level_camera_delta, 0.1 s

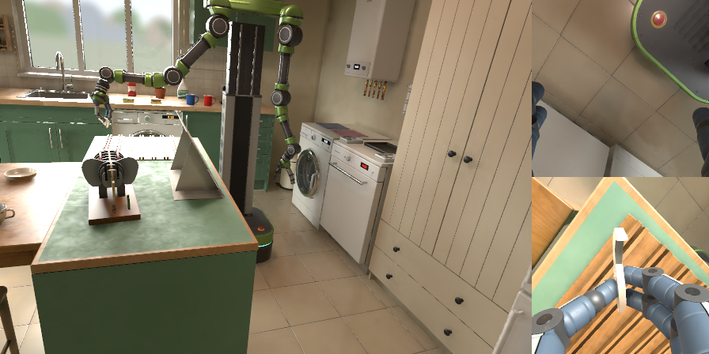R -857 422 1863, 8 99 15, 42 -17 89, 0, tips 0 -9 144, 12 9 146, -12 8 146. L 201 798 2162, 8 100 -6, -79 10 61, 126, tips 0 75 145, 12 -74 147, -12 -74 147. Base. Camera 1427, 3 34 94, 100 -9 0

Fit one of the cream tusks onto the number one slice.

R497491502512481507500t500522488i500482491m500481490 L500500500
